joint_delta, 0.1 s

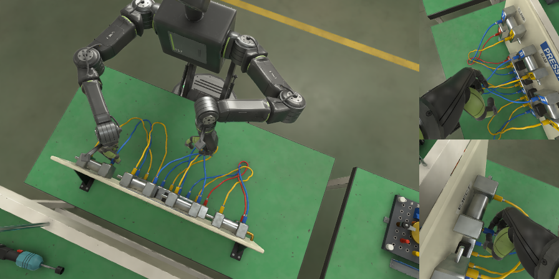R joints 101 14 -92 61 -98 95 -30, 631 -85 1040, 34 43 -84, -7 -88 -47, 1, tips 17 35 105, 19 57 107, 7 46 62, -10 43 56, -22 42 51. L joints 117 48 -86 104 -84 103 -21, 484 201 1157, 39 -52 -76, 0 -82 57, 15, tips 17 -26 106, 17 -68 108, 6 -44 74, -10 -40 66, -21 -39 59. Torso joints 400. Base. Camera 640 328 2110, -22 -9 -97, -39 92 0

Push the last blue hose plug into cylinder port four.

R499472498441500503482499t505522485i506479484m500500499r500500500l501499499 L499499499497499499498500t500500500i500500500m499500500r500500499l500500500 B500500500
